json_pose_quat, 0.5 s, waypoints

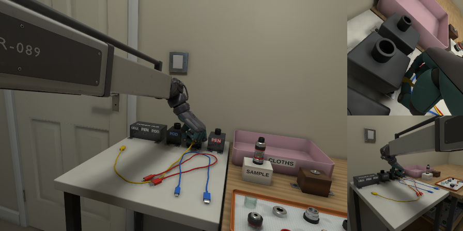R 787 -237 19, 1 9 -100, -14 -99 -9, 0, tips 15 37 103, 19 58 104, 7 32 70, -8 29 64, -17 31 57. Base. Camera 36 -300 302, 96 18 -22, 20 -98 6
{"arm": {"position": [0.787, -0.237, 0.019], "rotation": [0.045, -0.996, 0.071, -0.004], "gripper": 0.000, "thumb": [0.015, 0.037, 0.103], "index": [0.019, 0.058, 0.104], "middle": [0.007, 0.032, 0.070], "ring": [-0.008, 0.029, 0.064], "little": [-0.017, 0.031, 0.057]}, "base": [0.000, 0.000, 0.000]}

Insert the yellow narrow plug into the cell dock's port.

{"arm": {"position": [0.794, -0.236, 0.019], "rotation": [0.043, -0.997, 0.068, -0.002], "thumb": [0.021, 0.060, 0.087], "index": [0.025, 0.036, 0.085], "middle": [0.007, 0.032, 0.071], "ring": [-0.008, 0.029, 0.063], "little": [-0.016, 0.030, 0.058]}}
